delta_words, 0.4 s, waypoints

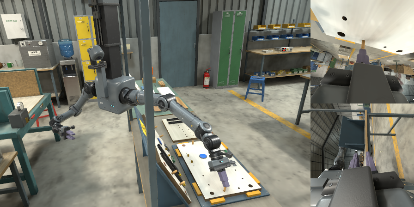R -647 777 1334, 80 0 -60, -12 98 -16, 24. L 316 751 781, 23 77 -60, 93 1 36, 0. Base. Camera 821, -1 37 93, 100 4 0

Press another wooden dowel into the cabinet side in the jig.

R right 2 down 2 near 2 L left 6 down 40 away 18 tipaway 3 ccw 1 tipleft 1 B500500500
